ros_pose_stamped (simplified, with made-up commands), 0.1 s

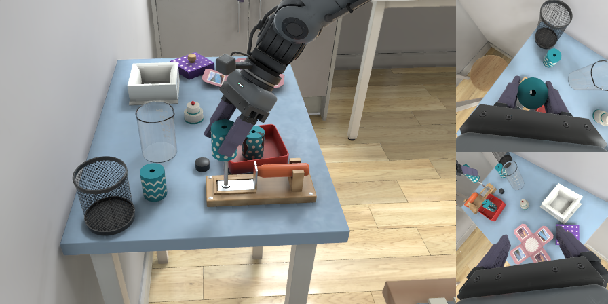R 426 -43 238, 30 51 -80, 77 -63 -12, 94. L 453 430 135, 52 24 -82, 41 -91 0, 49. Base. Camera 467 1075 612, -3 -79 -62, -100 5 -1
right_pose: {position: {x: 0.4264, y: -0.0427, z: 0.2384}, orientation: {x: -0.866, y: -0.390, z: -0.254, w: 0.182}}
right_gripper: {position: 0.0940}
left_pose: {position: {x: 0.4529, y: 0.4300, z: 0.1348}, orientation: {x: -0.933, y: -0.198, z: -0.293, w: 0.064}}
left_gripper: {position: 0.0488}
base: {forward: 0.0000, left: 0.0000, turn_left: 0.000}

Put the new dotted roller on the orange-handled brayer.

left_pose: {position: {x: 0.4529, y: 0.4310, z: 0.1298}, orientation: {x: -0.933, y: -0.198, z: -0.293, w: 0.064}}
left_gripper: {position: 0.0439}
base: {forward: 0.0000, left: 0.0001, turn_left: 0.000}
